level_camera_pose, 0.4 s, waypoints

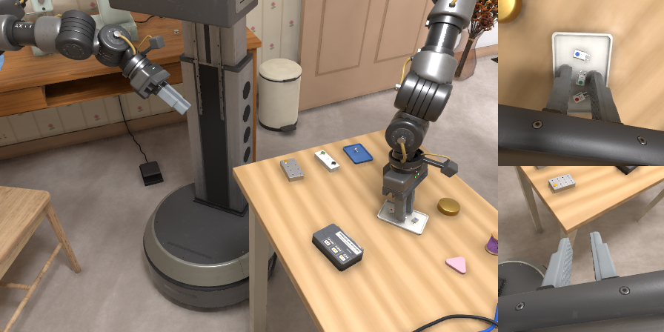R -158 539 859, 74 60 -28, -9 -33 -94, 23. L 346 693 664, 16 98 -14, -69 1 -72, 23. Camera 714, 0 64 77, 100 0 0
R461635465574560472491467406023 L586673416516598486431501428023

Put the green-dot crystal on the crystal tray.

L584660418516598486431501428023
